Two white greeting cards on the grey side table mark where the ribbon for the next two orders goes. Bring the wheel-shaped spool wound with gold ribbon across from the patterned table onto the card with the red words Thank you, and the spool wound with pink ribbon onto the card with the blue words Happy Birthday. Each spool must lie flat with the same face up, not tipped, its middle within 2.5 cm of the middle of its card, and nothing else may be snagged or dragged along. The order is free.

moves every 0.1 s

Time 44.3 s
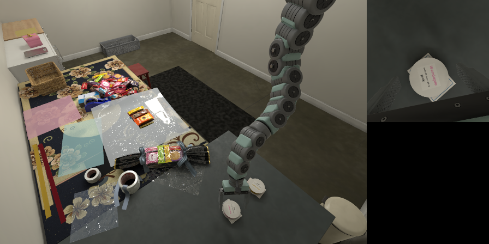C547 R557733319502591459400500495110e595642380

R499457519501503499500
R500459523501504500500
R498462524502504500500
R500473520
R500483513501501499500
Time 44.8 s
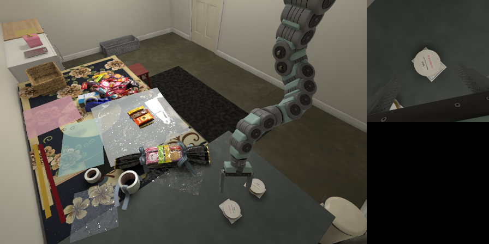C547 R556712331500591460400500501110e606633382

R500492507
hold
R500500500501500500500
R500500500
hold
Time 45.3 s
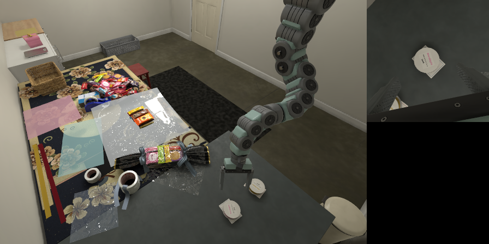C547 R556710332500592460400500502110e607632382

hold
hold
hold
hold
hold
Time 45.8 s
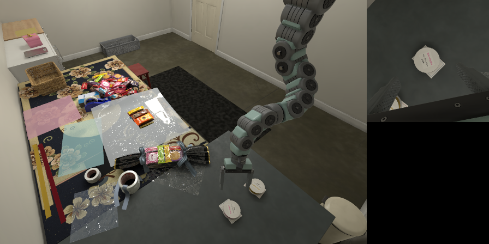C547 R556710332500592460400500502110e607632382

hold
hold
hold
hold
hold
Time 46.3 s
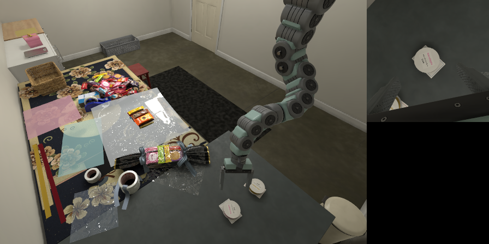C547 R556710332500592460400500502110e607632382

done
